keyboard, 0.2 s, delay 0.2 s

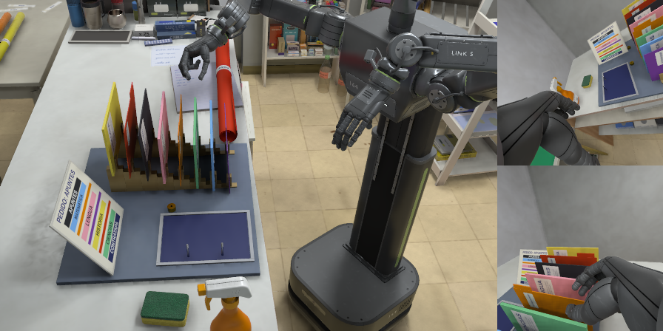R -136 727 1200, -3 68 -73, -100 -6 -1, 20, tips 13 23 105, 20 55 106, 5 55 105, -9 34 56, -18 33 50. L 236 683 896, 0 100 0, 80 0 60, 81, tips 13 10 103, 18 -89 104, 3 -90 105, -11 -90 102, -24 -88 86. Base. Camera 990, 1 66 75, 100 -1 0

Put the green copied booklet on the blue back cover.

R> f9 x9 thumb 0 1 0 ring 0 0 -1
